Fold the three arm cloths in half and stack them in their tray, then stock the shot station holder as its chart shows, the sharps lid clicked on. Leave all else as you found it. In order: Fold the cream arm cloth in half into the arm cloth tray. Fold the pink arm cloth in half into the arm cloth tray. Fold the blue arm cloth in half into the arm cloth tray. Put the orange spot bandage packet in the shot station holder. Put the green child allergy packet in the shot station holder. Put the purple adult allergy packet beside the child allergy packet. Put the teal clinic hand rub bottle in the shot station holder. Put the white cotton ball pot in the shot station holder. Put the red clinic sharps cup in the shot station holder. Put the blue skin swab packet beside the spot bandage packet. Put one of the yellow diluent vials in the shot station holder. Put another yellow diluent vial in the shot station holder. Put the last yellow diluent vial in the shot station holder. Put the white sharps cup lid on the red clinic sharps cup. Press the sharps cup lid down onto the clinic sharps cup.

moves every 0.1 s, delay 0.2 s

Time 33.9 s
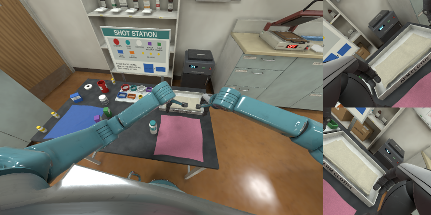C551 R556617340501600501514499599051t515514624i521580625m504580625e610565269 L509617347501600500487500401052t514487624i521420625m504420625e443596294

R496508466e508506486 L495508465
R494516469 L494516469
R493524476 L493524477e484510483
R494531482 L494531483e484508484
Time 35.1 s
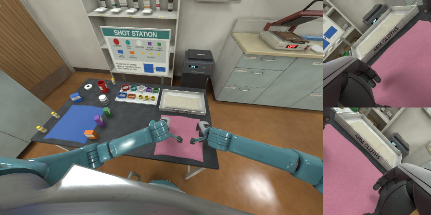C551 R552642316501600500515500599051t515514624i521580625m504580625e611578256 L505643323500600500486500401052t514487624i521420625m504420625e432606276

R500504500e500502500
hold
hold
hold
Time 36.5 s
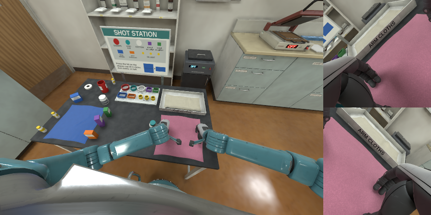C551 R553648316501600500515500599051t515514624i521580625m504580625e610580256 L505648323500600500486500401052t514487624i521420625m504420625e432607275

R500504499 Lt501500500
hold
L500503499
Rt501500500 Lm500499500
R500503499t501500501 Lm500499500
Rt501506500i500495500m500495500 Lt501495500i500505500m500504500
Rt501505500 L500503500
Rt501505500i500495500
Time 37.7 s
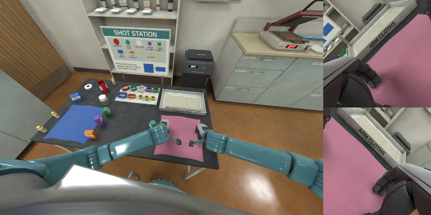C551 R552648317501600500514500599047t514514624i521575625m504577625e610580256 L505648324500600500486500401047t515485624i521422625m504424625e432607275

Ri500494500m500495500 Lm500505500
Ri500494500m500495500 L500503499i500505500m500505500
Ri500493500m500494500 Lt501494500i500506500m500505500
R500504498i500498499m500495500 Li500506500m500505500
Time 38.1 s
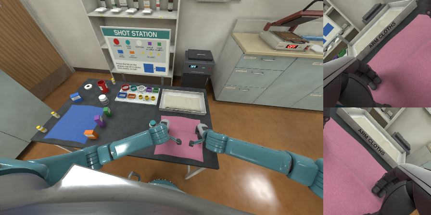C551 R552648317501600501514499599044t514513624i521570626m504573625e610580256 L505648324500600500486500401043t515483625i521423626m504428625e432607275

Ri500498499m500495500 L499504498t500495500i501507500m500506500
Rm500495500 Lt500495500i501507500m500506500
Rm500494500 Lt500494499i500508499m500501499
Rt501509500i500495499m500497499 Lt500494499i500507499
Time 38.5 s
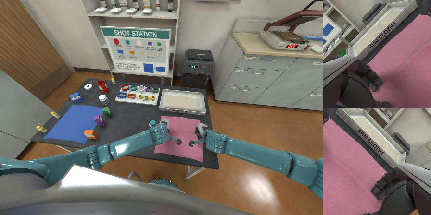C551 R552648317501600501515499599039t515513624i521569626m504567626e610580256 L505648324500600501486501401034t515479625i521428626m504431626e432607275

Rt502523497i499487497m501493497 Li500507499
Rt503534491i499480493m501488495 Lt500496500i500502499
Rt504536488i499480492m501488495 Lt500497500
Rt503524491i500486495m500490497 Lt500496500
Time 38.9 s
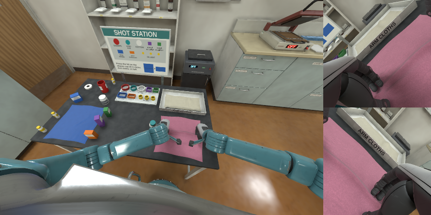C551 R552648316501600500514500599030t514518624i521562624m504563625e610580256 L505648324500600501486501401026t515473624i522432626m504432625e432607275

Ri500488496m500493499 Lt500496500i500501500
R501502499t502519492i499486495m500494499 Lt500496500i499500500
R501503500t501521491i498485494m500494499 L500503500t500496500
Rt502523490i499483493m500494499 Lt500495500
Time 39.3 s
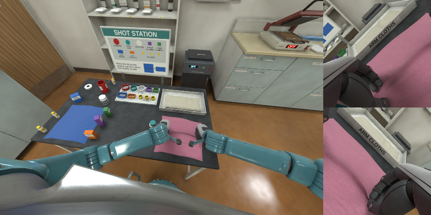C551 R552649316501600500514500599000t518538621i522552622m505550621e610580256 L505648323500600500486500401024t515471624i521432625m504432625e432607275

Ri500482493m500494499 Lt500494500
R502504499t502526488i499481492m501493498 Lt501493498i500504499m500501500
Rt502527488 Lt502480493i500513497m500506498
Rt502529487i498481491m500493497 Lt504468486i500520493m500511496
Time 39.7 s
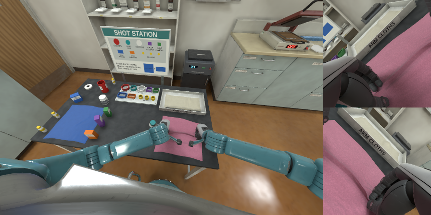C551 R552649317501600500514499599000t517537622i521550623m504546622e610580256 L505648323500600499486500401022t515469625i521432625m504432625e432607275

R501504499i498481491 Lt504470485i500519493m501511496
Rt502530486i498480490m500492496 Lt503479489
Rt502531486i498479490m501493497 L500502500i499515494
R502503499t502532485 L500503500t502479489m500505499
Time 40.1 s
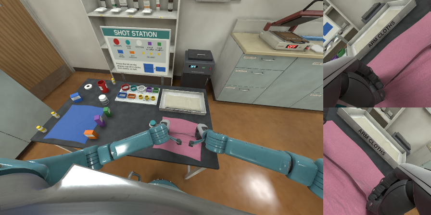C551 R552648317501600501514499599000t517536623i521549624m504544622e610580256 L505648323500600500486500401000t516455621i521441623m504440622e432607275

Rt502533484i498478489m501495498 Lt502478489i498516494m500506499
Rt503534484m501494497 Lm500506498
Ri498478488 Lt503477488i499518493
Rt503535483 Lm500507498
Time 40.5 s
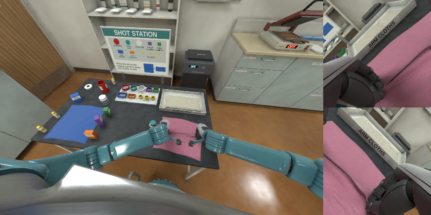C551 R552648317501600500514499599000t517535624i520547624m505541622e610580256 L505648323500600500486500401000t517454621i521441623m505441623e432607275

hold
hold
Lt502476487i497519492
Lm500505497
hold
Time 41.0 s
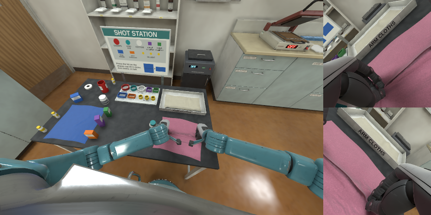C551 R552648317501600500514499599000t517535624i521547624m505541622e610580256 L505648323500600500486500401000t517454621i523441624m504444623e432607275

hold
R502503499 L499502500m501505498
R502501498 L499500500
R502497499 L499496500
R502493499t503535483 L500491500
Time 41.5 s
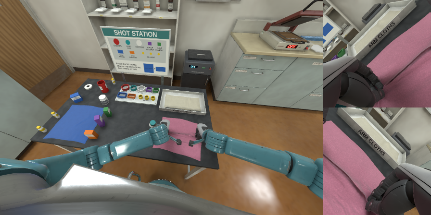C551 R552648317501600500514499599000t517535624i521547624m505541622e610580256 L505648323500600500486500401000t515454621i520440624m504444623e432607275

R501489499500500501500 L500487500i500520492
R500486500500500501500t504531485 L500486500t504476487
R500487501i497479488 L500487500
R500489501 L500489500
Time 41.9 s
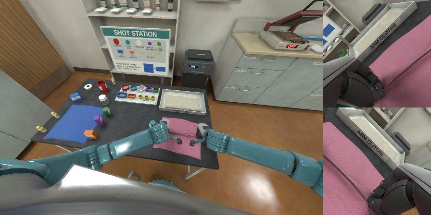C551 R552646316501600500514500599000t515541623i521545624m505539621e611579256 L505646323500600500486500401000t515454621i520441624m504444623e432607275

R500493500 L500492500t503475487m500506498
Rt503516493i498489494m500504500 Lm500506497
Rt502514494i498490495m500505501 Li499521491
R500500500t505528485i497480489m500499498 L500500500t504475486
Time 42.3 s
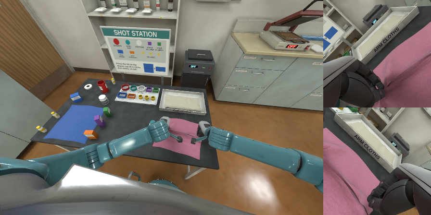C551 R552641316500600500515500599000t515543623i522547625m505540621e612577256 L505640323500600500486500401000t516454621i521441624m504444623e432606276

R499500499t504526487i498480489m500498498 Lm501506497
R496500495t502509494i500496497m499509502
R494500492t500485502i501514501m499523505
R496501494t499470503i501521501m498530505
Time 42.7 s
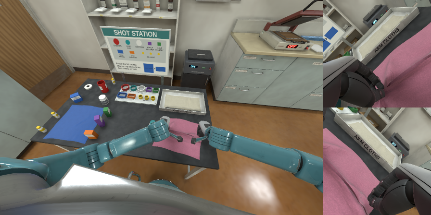C551 R552641316500600500515500599000t515545622i521550625m504542621e612577256 L505640323500600500486500401000t515454622i520440625m504444623e433606276

Rt499472503i500522501m499520502
Rt500484500i499515500m501513500
R500500500t501495500m501506500
hold
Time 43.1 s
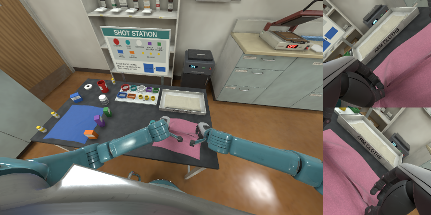C551 R551641314500600500515500599032t514522624i522569626m502570625e611578256 L505640323500600500486500401000t516454622i520440625m504444623e433606276

hold
Rt500501500i500499500
Rm501499500
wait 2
R500501500
R500503500
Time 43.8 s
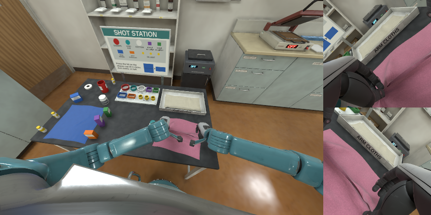C551 R551641314500600500515500599042t515518624i521575626m504575625e611578256 L505640323500600500486500401000t516454622i520440625m504444623e433606276

R500507500
R500509500
R500510500
R500510500
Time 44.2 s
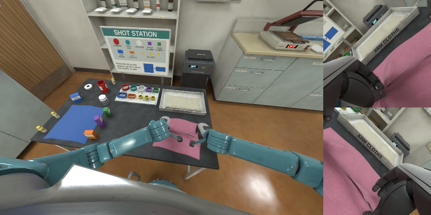C551 R551642314500600500515500599042t515518624i521575626m504575625e611579255 L505640323500600500486500401000t516454622i520440625m504444623e433606276

R500508500
R500505500
hold
hold
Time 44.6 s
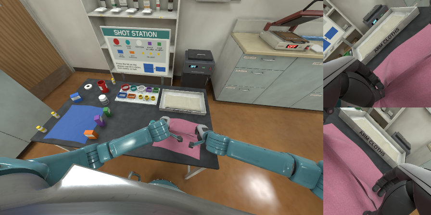C551 R551646314500600500515500599042t515518624i521575626m504575625e610581255 L505640323500600500486500401000t516454622i520440625m504444623e433606276

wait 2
R500501500
R500502500
R500503500
hold
R500502500
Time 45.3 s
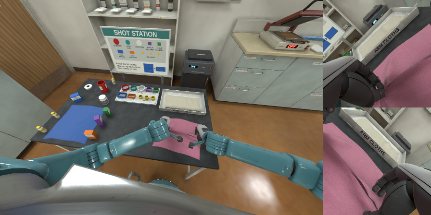C551 R551647314500600500515500599042t515518624i521575626m504575625e610581255 L505640323500600500486500401000t516454622i520440625m504444623e433606276

R500503500
hold
R500502500
R500502500
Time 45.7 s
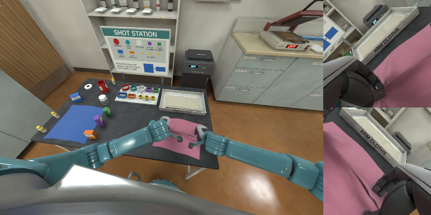C551 R551648314500600500514500599042t515518624i521575626m504575625e610581254 L505640323500600500486500401000t516454622i520440625m504444623e433606276

R500503500
Rm500501500
Rt500498501i500503500m500504500
Rt501491501i500510500m500511500
R500502499t501484500i500518499m500518500
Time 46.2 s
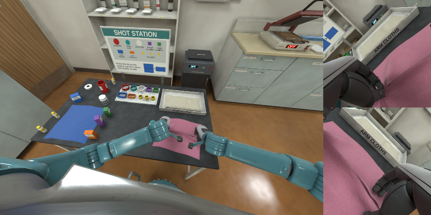C551 R551648314500600500515500599042t515517624i521575626m504574625e610582254 L505640323500600500486500401000t516454622i520440625m504444623e433606276

Rt501476499i499524498m500524499
Rt501472498i500517499m500524498
Rt501478496i500506500m500520497
Rt500491498m500513498
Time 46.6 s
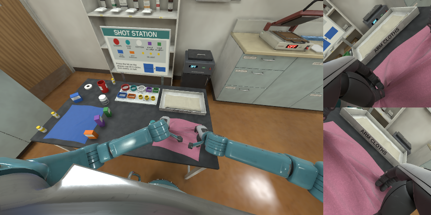C551 R551648314500600500514500599081t515500624i521597625m504594625e610582254 L505640323500600500486500401000t516454622i520440625m504444623e433606276

R500502500t500503501i500495501m500503500
Rt499521505i500488502m500489503
Rt500503501i500498501m500493502
Rt500504501m500492501
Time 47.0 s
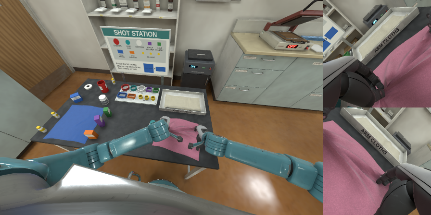C551 R551649314500600500515500599096t516487623i521599625m504609623e609582254 L505640323500600500486500401000t516454622i520440625m504444623e433606276

Rt500508502i500496500m500496501
Rt500522503i500487501m500492501
Rt501534502i499479500m500488501
hold
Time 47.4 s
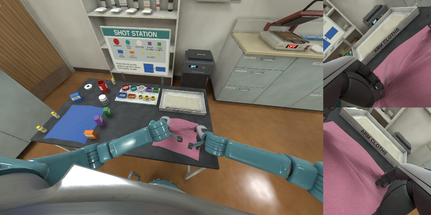C551 R551648314500600500514500599092t515492624i521596626m504603625e609582254 L505640323500600500486500401000t516454622i520440625m504444623e433606276

Rt501522499i500490499m500493500
R502503502t501514498m500494500
Rt501507498i501501500
Rt501502498i500502499
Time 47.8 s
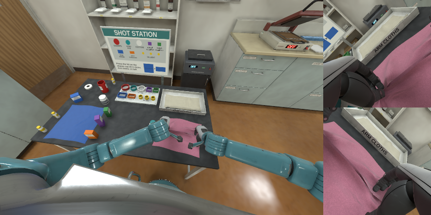C551 R550648314500600499514501599058t514511627i520576626m504592625e610582255 L505640323500600500486500401000t516454622i520440625m504444623e433606277

Rt501503498i500499499m500494499
Ri500498499m500493499
Rt500502500i500498500m500494500
Rt500501500
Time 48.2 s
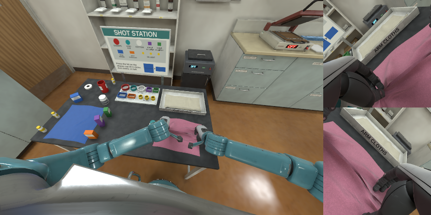C551 R551648314500600500514500599052t515514624i521576625m504587625e609582255 L505640323500600500486500401000t516454622i520440625m504444623e433606276

Rm500497500
Rm500497500
R501500499t500501500i500502500 L500501500
R501498499t500499500i500505500 L500502500
R501494500t500498500i500506500 L500504500
R500490500 L500505500
R499488500 L500506500
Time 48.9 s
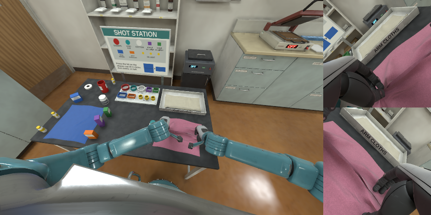C551 R551648314500600500515500599050t515514624i521577625m504582625e610582254 L505641323500600500486500401000t516454622i520440625m504444623e433606276

R499488500 L500506500
R500488500 L500506500
R500489500501500500500 L500506500
R501493500 L500504500
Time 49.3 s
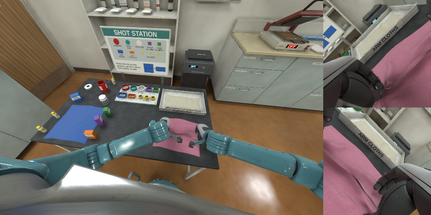C551 R551643314500600500515500599053t515513624i521581625m504581625e611580255 L505643323500600500486500401000t516454622i520440625m504444623e432607276

R500496500 L500502500
R500498500 L500501500
hold
hold
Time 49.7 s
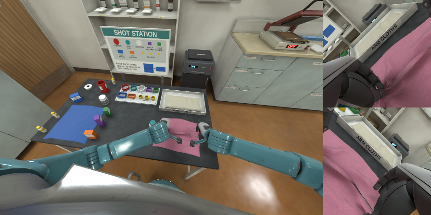C551 R551640314500600501515499599053t515513624i521581625m504581625e611579255 L505645323500600500486500401000t516454622i520440625m504444623e432607275

Rt500504500i500497500m500497500 Li500521491
Rt500506500i500495500m500495500 Lt502488493i500512495m500500499
Lt499509501i499498500m500490502
Rt500504500i500496500m500495500 Lt498524503i497488501m500484503
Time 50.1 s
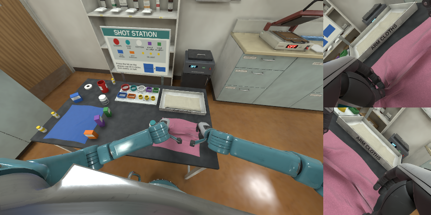C551 R551640314500600501515499599050t515514624i521579625m504580625e611579255 L505645323500600500486500401000t517453622i524441625m504445623e432607275

Rt500503500i500496500m500496500 Lt499526503i499486501m500484502
Rt500503500m500496500 Lt500518502m500492501
Rt500504500i500498500m500499500 Lt500507500i500497500
Rt501515497i500491499m500496499 Lt500501500
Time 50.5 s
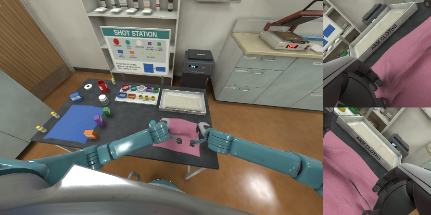C551 R551640314500600501515499599040t515519624i521574625m505574625e611579255 L505645323500600500486500401026t515472624i521431625m504430625e432607275

Rt500502500i500499500m500499500
Rt500509498i500494499m500495499
Rt499493502i500504501m500501501
Rt499494501
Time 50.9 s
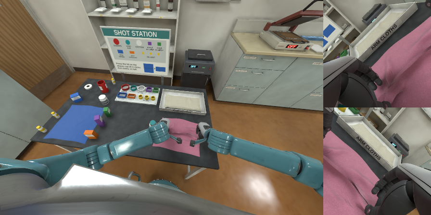C551 R551640314500600501515499599027t516528623i521569625m505571625e611579255 L505645323500600500486500401036t515479624i521428625m504428626e432607275

hold
hold
hold
hold
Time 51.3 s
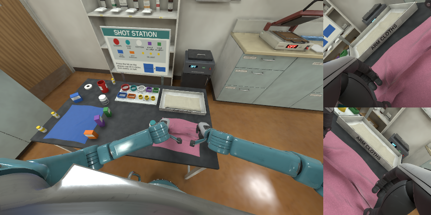C551 R551640314500600501515499599033t515523624i521572625m505572625e611579255 L505645323500600500486500401035t515479624i521428625m504428626e432607275

R500499499500501500500 L500498500500501500500
R499499497 L500495500
R498498494499501500500 L500490500501502500500
R497497491499502500500 L499487499501502500500
R495495488500503500500 L497485495500503500500
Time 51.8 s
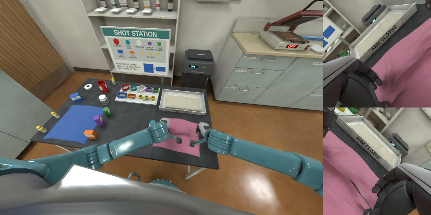C551 R551640313500600501515499599035t515522624i521572625m505572625e611579255 L505643323500600500485500401035t515478624i521428625m504428626e432607275

R494495486500503500500 L495486491500503500500
R492495485500503500500e497502501 L493490485500503500500
R491496485 L491495480
R491496487500502500500 L491498481500502500500
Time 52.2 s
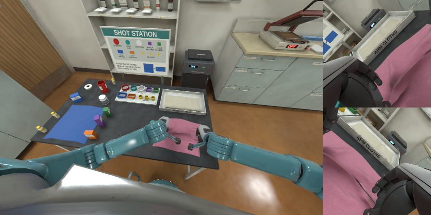C551 R548638308500600500519500598035t515522624i521572625m505572625e611581254 L504637320500600501481501402035t515478624i521428625m504428626e430606276

R493497489 L492499484
R495499493 L495499490
R497500496 L497500493
R499500498
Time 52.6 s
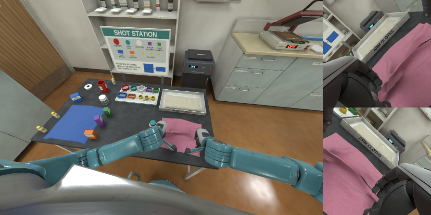C551 R545636303500600500522500598035t515522624i521572625m505572625e609582254 L500636313500600501478501402035t515478624i521428625m504428626e426607272

R500500499500501500500
hold
hold
hold
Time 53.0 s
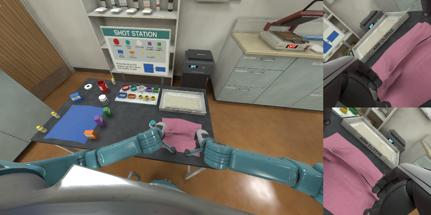C551 R545636302500600500522500597035t515522624i521572625m505572625e609583254 L500636312500600501478501402035t515478624i521428625m504428626e425607271

R500501499 L499501499
R500503498 L497503498499501500500
R500506496 L495506497e492499500
R500510494499499500500 L494509496e491499498
R500514493 L493513495e491499495
R500515494 L494516495
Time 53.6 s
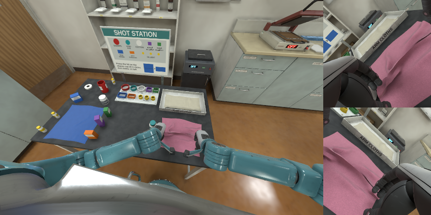C551 R545638301500600500522500597035t515522624i521572625m505572625e609583253 L499638311500600500477500403035t515478624i521428625m504428626e423607271

R500515496 L496516497
R500514498 L498514499
R500510500 L500510500
R500506500 L500506500
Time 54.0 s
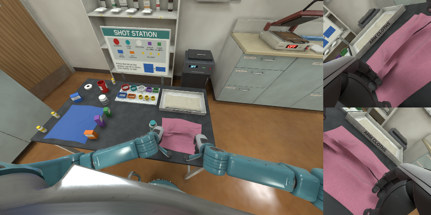C551 R545643299500600499522501598035t515522624i521572625m505572625e609585251 L496643309500600500477500403035t515478624i521428625m504428626e420607268

R500503500
L500501500
hold
hold
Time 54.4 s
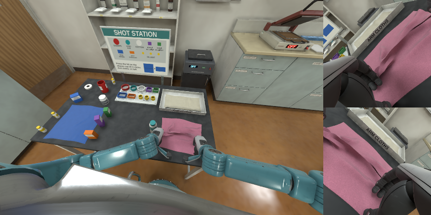C551 R545646298500600499522501598035t515522624i521572625m505572625e608586250 L496646309500600500477500403035t515478624i521428625m504428626e419607267

hold
R500501500 L500501500
R500502500 L500502500
R500503500 L500503500
R500503500 L500504500
R500503500 L500504500
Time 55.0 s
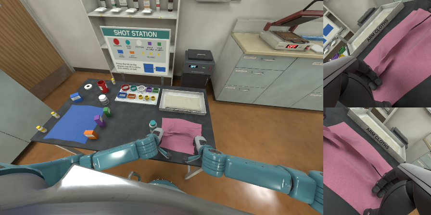C551 R545647298500600499522501598035t515522624i521572625m505572625e608586250 L496647309500600500477500403035t515478624i521428625m504428626e419607267

R500503500 L500503500
R500503500 L500503499
R500504500 L500503499
Rm499501500
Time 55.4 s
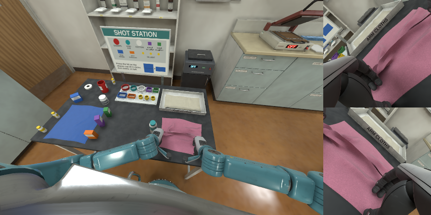C551 R545648299500600499522501598035t515522624i521572625m505572625e608587250 L496648310500600500478500403035t515478624i521428625m504428625e419607267

Rt501500500
R500503500i501501500 L500504499
R500503499500500499500
R500502500t501505500i500495500m500496500 L500503499t500495500i500504500m500505500
Ri500496500
R500503500i500495500m500495500 Lt500495500i500505500
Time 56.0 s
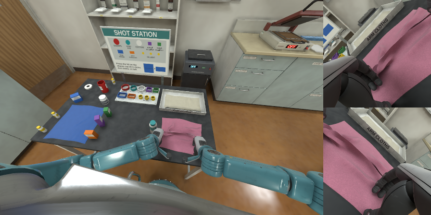C551 R545648299501600500522500598035t514522624i521572625m504572625e608587250 L496648310500600501478501403035t515479624i521429625m504428625e419607267

Rt500505500i500494500m500495500 Lt500496500i500505500m500499500
Rm500495500 Lt500496500i500506500
R500503499t500505500i500498499m500495500 Lt500496500i500502499
Rt500506500m500495500 L499504498t500496500
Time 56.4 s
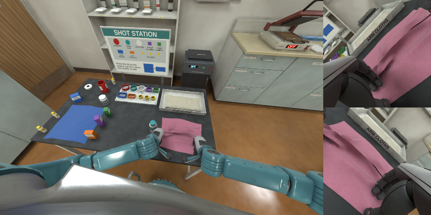C551 R545648299501600500522500598029t515524624i521570626m504566625e607587250 L496648310500600501478501403028t515473624i521431626m504431625e419607267

Rm500495500 Lt500496500
Rt501506500m500495500 Lt500496500i500501500
Rt501506499i500501500m500495500 Lt500496500
R501502501500500500500t501502499m500495500 Lt500495500
